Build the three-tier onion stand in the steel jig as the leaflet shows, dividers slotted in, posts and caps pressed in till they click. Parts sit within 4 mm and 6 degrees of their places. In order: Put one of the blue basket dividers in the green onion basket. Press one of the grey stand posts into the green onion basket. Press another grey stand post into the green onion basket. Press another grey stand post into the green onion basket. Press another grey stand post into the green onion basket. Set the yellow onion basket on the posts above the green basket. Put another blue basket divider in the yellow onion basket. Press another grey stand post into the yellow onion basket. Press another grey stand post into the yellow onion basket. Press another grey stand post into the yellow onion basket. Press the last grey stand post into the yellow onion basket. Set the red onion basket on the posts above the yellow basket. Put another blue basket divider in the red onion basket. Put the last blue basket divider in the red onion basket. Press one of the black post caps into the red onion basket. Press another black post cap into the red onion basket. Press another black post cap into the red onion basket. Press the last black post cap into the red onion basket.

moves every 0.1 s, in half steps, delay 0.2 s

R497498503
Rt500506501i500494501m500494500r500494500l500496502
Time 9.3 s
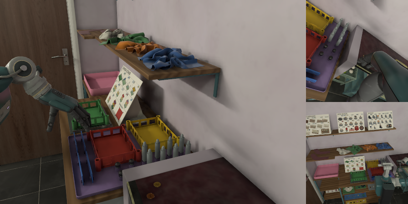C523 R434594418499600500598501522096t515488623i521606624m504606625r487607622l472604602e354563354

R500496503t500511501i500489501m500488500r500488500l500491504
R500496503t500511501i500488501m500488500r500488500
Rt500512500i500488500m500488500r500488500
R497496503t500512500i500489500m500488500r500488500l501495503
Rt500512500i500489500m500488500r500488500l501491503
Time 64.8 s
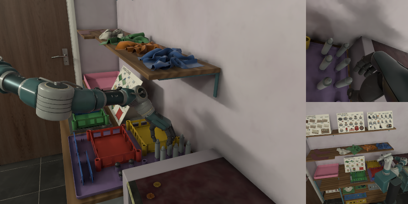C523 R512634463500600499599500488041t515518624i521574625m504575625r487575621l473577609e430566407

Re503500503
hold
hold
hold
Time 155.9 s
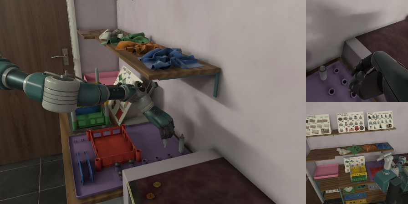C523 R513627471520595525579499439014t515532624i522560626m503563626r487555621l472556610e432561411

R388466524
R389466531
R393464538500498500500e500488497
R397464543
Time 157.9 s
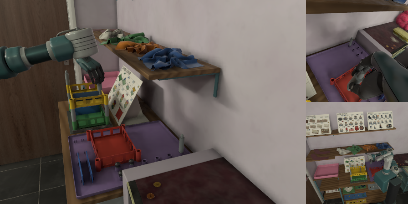C523 R434589534521595523580497440015t516532624i522560626m504562626r487555621l472556610e436531466

R503516598e463504583
R507542578e477532568
R508554549
R503552524
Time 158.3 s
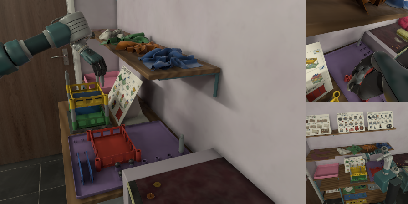C523 R433587557521595522579496439015t516532624i522560626m504562626r487555621l472556610e426523485

R498534507
R497514500t500511497i499492497
R497502500500500500500
hold
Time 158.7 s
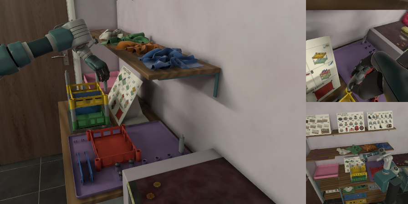C523 R435597564521595522580497440015t516532624i522560626m504562626r487555621l472556610e424529492

Ri499493498m500493497
hold
hold
hold
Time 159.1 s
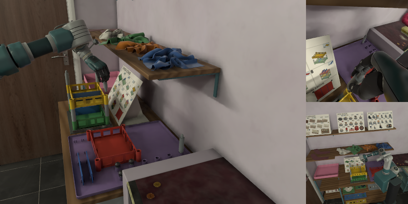C523 R435597564521595522580497440015t516531625i521559625m504562626r487555621l472556610e424530492

hold
R499500498
hold
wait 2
R497502497498500501500
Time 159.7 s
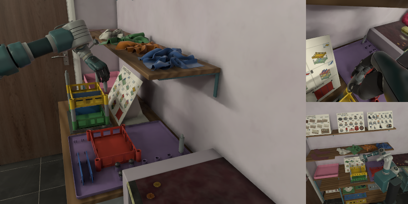C523 R435597563521595522580497440015t516531625i521560626m503562626r487555621l472556610e425530492

R499506496495500504500
R497510497
R496514498
R494518500499500498500
R497522500
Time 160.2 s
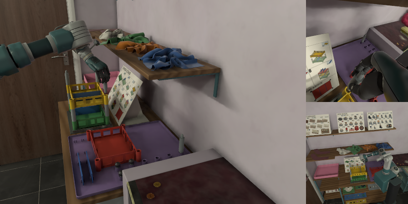C523 R435599563519596520580497440015t516531625i521560626m503562626r487555621l472556610e425530492

R497524500
R497528500
R497526500
R497522500e498510507
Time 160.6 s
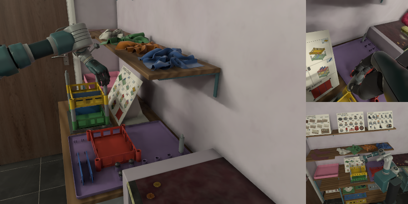C523 R435603563519596520580496440015t516531625i521560626m503562626r487555621l472556610e425533493

R497512500
hold
Rt499513496
Rt500515496i499492497m501493497
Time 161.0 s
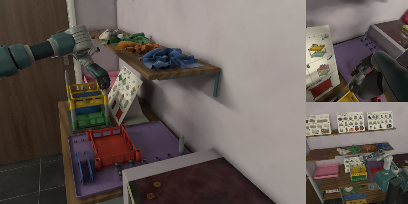C523 R435608563520596520580496440015t516531625i521560626m503561626r487555621l472556610e425535494

R497504500t500520493i499489496m501492496
R497516500t502530488i499484494m501489495
R497530500t502532487i499483494m501488495
R496536498i499483493m501488495
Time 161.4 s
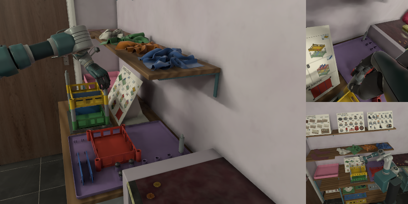C523 R435608563520596520580496440015t515531625i521559625m504561626r487555621l472556610e425535494

R496538498t503532486m501489496
R497538500
hold
R498526501
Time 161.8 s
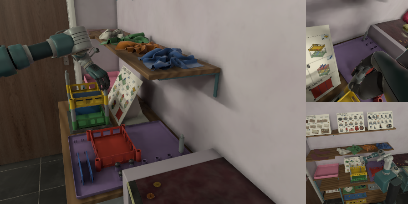C523 R435609563521595521579496439013t516533624i521559625m504562625r487555621l472556610e425536494

R498514501
R498514501
hold
hold
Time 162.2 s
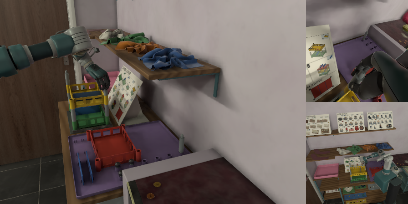C523 R435608563520596520580496440013t516533624i521560625m504562625r487555621l472556610e425536494

hold
R497508500
R497500500
R497494500
R497488500
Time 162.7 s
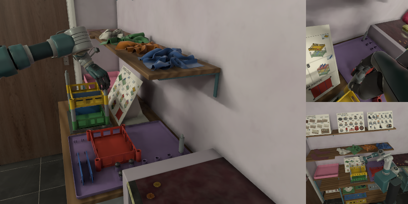C523 R435608563520596520580496440013t516533624i521560625m504562625r487555621l472556610e425536494

R496488498t503528488i500484494m501489496e499488496
Rt502524491i500486495m501491497
Rt502527489i499485494m501490496
R499494498t503530487i498483494m500489496
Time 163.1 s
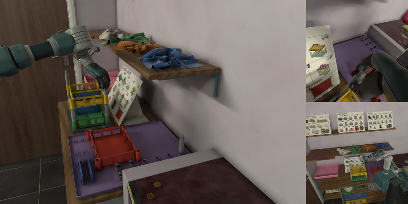C523 R435607563519596520580496440013t516533624i521560625m504563626r487555621l472556610e425535494

Rt503532486i498483493m500488495
R499498498t502525491i499487496m500491497
R499504498t501509498i500496499m501497499
R499512498t501500500i501501500m501501500r500501500l500501500
R497510500t500499500i501501500m501502500r500502500l500502500
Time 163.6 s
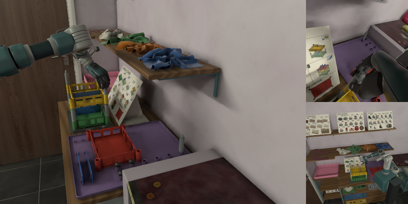C523 R435607563520596520580496440014t516532624i520560626m503562626r487555621l472556610e425534494

Rt500499500i500502500m501502500r500503500l500503500
Rt500498500i500503500m500503500r500503500l500503500
R497498500t500495499i500506499m500506499r500507500l500507500
R497478500t499489499i500511499m500510499r500511500l499514500
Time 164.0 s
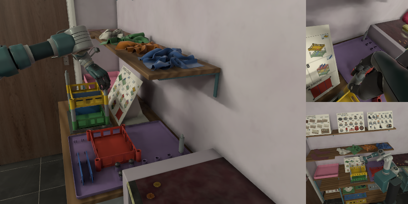C523 R435608563520596520580496440018t516530625i521562626m504565626r487557621l472558610e425535494

R497456500t499490500i500511500r500516500l500515500
R494444500m500505500r500513500l501510500
R496446495l501507499
R497462479500498500500e506474476
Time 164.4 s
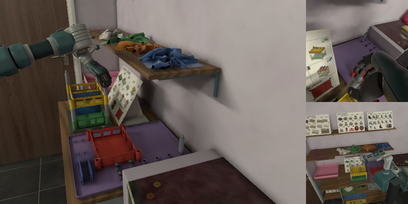C523 R435603563520596520580496440039t515520624i521573625m504574625r487571621l471573610e425533493

R499482456500496500500e517478459
R503494428500492500500e530482434
R511500406500490500500e540488409
R520506392503488500500e541494392
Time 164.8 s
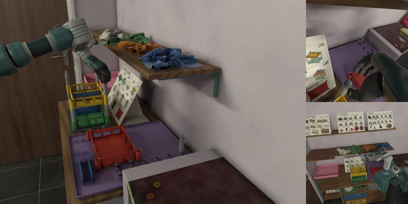C523 R435597557519596521581497441041t515518624i521575626m504575625r487576621l472578609e426528488

R526514390501486502500e536500383
R534520393500484500500e529508379
R541524401500484500500e522516377
R549528404500484500500
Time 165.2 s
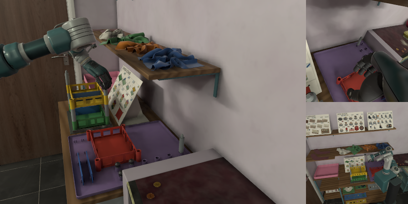C523 R440598535516596523586498449041t515518624i521575626m504575625r487576621l472578609e434526467

R556532409500484500500e512550365
R564536412500484500500
R569538418502484499500
R575538424502484499500e480558380
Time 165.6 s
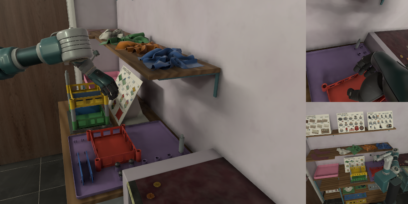C523 R451605516513596526592499460041t515518624i521575626m504575625r487576621l472578609e438532441

R578540429502484499500
R585540436502484499500
R590540445502484499500
R594540452501484502500
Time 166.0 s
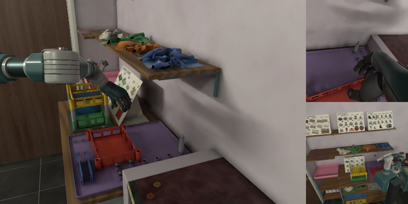C523 R467613500509596528596499471041t515518624i521575626m504575625r487576621l472578609e435543417

R598540457501486502500
R600536466502488499500
R603536471502488499500
R605534480502492499500
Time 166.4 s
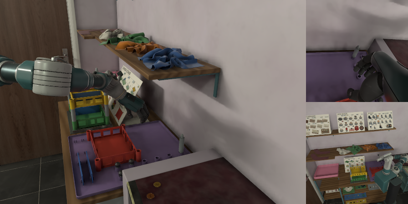C523 R486622491505595530598501482041t515518624i521575626m504575625r487576621l472578609e431549407

R606532487502494499500
R607530494
R606528500502500499500
R604526507
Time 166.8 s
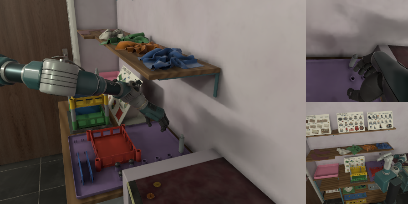C523 R508629487503595530599500488041t515518624i521575626m504575625r487576621l472578609e433550412

R600522514
R580516515
R556510515
R528504510
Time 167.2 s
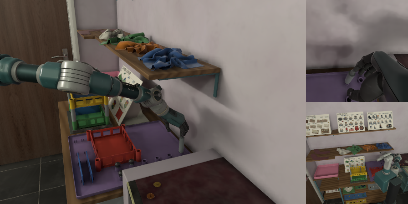C523 R530635487503595530599500488041t515518624i521575626m504575625r487576621l472578609e439555429

R508500506
hold
hold
hold
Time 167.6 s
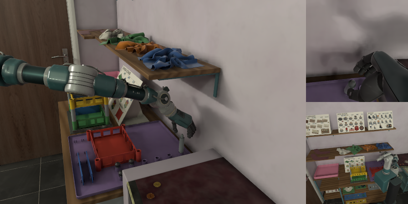C523 R536636488504595531599500488041t515518624i521575626m504575625r487576621l472578609e440561439

hold
R493496504
hold
R491494502
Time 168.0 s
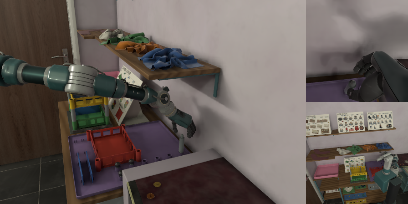C523 R536636489504595531599500488041t515518624i521575626m504575625r487576621l472578609e440561439

R493496501
hold
hold
R494514500t500507500i500494500m500495500r500495500l500494500
R494532500
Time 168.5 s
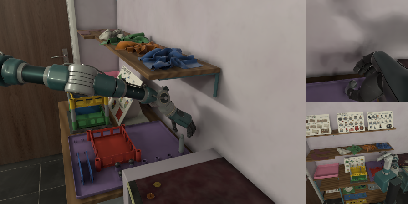C523 R536636489504595531599500487041t515518624i521575626m504575625r487576621l472578609e440560439

R493548498501500502500i500494500m500495500l500494500
R495554497t500505500i500494500m500495500r500495500l500495500
R495550497t500504500i500494500m500495500l500495500
R494536500t500504500i500494500m500495500r500496500l500495500
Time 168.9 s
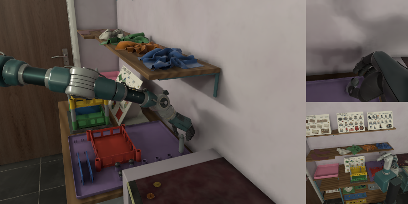C523 R536642489504595531599500488030t515525624i521569626m504570625r487571621l472572609e440564441

R494516500t500504500i500494500m500495500r500495500l500495500
Rt500504500i500494500m500495500l501495500
Rt500502500i500494500m500495500r500495500l501495500
Rt500504499i499497499m500500499r500493500l500494500
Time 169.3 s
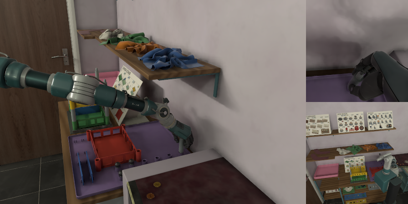C523 R536650489503595531599501488019t515529625i521562626m504564625r487566621l472566609e439571446

Rt501511497i499495498m500499499r500493500
R493494501t502518494i499493496m500498498
R493474501t502518494i500491496m500496498e503480497
R493454501i500489496m500494498r501498500l500498500
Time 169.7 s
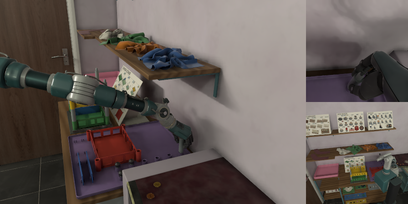C523 R536650489503595531599501488017t515529625i521560626m504563625r487558621l472559609e439571446

R492440499t501515495
R490444498
R493462498
hold
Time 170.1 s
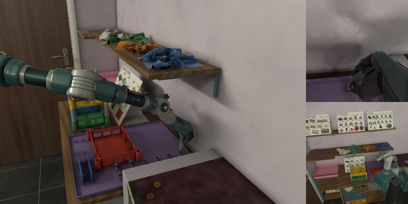C523 R536643489504595531599500488015t516532624i522560625m504563625r488555621l472557609e440565443

hold
hold
hold
hold
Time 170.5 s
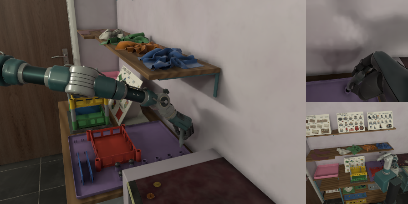C523 R536639489503595531599501488015t515532624i522560625m504563625r488555621l472557609e440562440

hold
R493496498
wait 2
R494496500
hold
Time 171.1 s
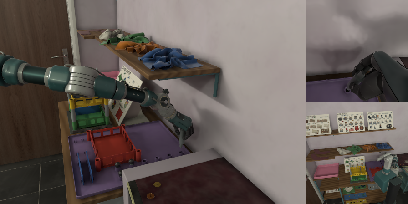C523 R536639488503595531599501488015t515532624i522560625m504563625r488555621l472557609e440562440

R484494503500498500500
R465490512499494498500
R441482520499488498500
R414478530499480498500
R398476536500476500500
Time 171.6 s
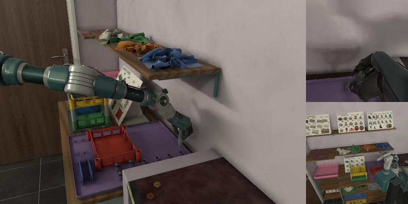C523 R533639489503595531599500489015t515532624i522560625m504563625r488555621l472557609e440560438

R393474538500472500500
R393472538500470500500
R391470539500468500500
R392468541500466500500
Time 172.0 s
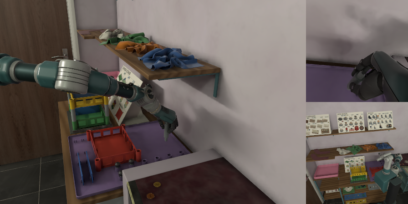C523 R515634496499595531600500505015t515532624i522560625m504563625r488555621l472557609e438553425

R394468540499466498500
R395468538499466498500
R395466538500464500500
R395462538500462500500m501493498e490486482
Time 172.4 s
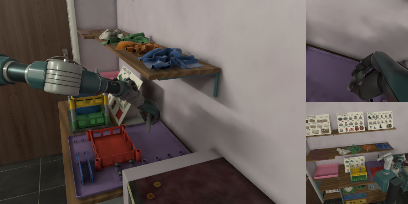C523 R496629502494595530597499524015t515532624i522560625m504563625r488555621l472557609e435551415

R395462538500462500500
R397460540499464498500
R397460540499464498500
R398458539500462500500
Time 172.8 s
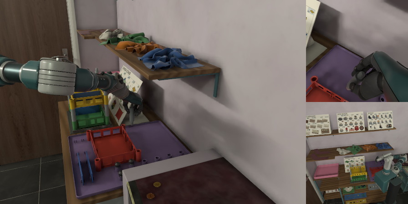C523 R473621511487595527586498550015t515532624i522560625m504563626r488555621l472557609e432549410

R398458539500462500500
R398456539500464500500e505480512
R398454539499464498500
R398454539499464498500
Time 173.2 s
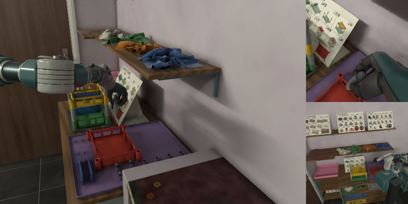C523 R452613518481596522571497571015t515532624i522560625m504563626r488555621l472557609e432548410

R398458541499464498500
R398458544500466500500
R397462543500468500500e512472548
R397466543500468500500e512468556
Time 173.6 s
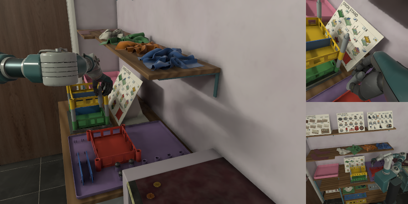C523 R432603526478596516551497586015t515532624i522560625m504563626r488555621l472557609e434543416

R395472544499470498500e513470566
R395482547500472500500t501515496i498490497m500493497e512476575
R396496548500474500500
R409502542500478500500
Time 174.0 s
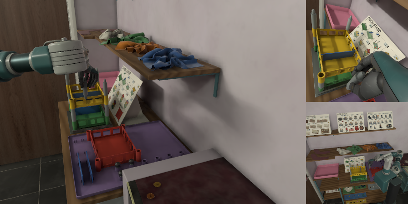C523 R411597535475596511530497595015t515532624i522560625m504563626r488555621l472557609e437537427

R428506531500484500500
R455504518500490500500
R477504507
hold
